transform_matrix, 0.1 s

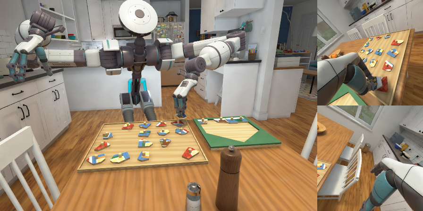R 519 -537 313, 0 1 -100, 82 -57 0, 119, tips 21 -14 152, 30 130 154, 6 130 155. L 612 98 83, 0 0 -100, -60 80 1, 0, tips 21 -43 153, 24 -70 155, 9 -56 79. Base. Camera 1424 -269 407, -91 28 -31, 30 95 -4
right matrix: 0.568 0.823 0.003 0.519 0.823 -0.568 0.005 -0.537 0.006 0.000 -1.000 0.313; gripper: 0.119; thumb: 0.021 -0.014 0.152; index: 0.030 0.130 0.154; middle: 0.006 0.130 0.155
left matrix: -0.801 -0.599 -0.003 0.612 -0.599 0.801 0.005 0.098 0.000 0.006 -1.000 0.083; gripper: 0.000; thumb: 0.021 -0.043 0.153; index: 0.024 -0.070 0.155; middle: 0.009 -0.056 0.079
base: 0.000 0.000 0.000

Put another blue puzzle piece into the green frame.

right matrix: 0.569 0.823 0.002 0.519 0.823 -0.569 0.004 -0.537 0.004 -0.001 -1.000 0.313
left matrix: -0.888 -0.459 -0.014 0.625 -0.459 0.888 0.004 0.135 0.010 0.010 -1.000 0.083; thumb: 0.023 -0.052 0.151; index: 0.025 -0.062 0.152
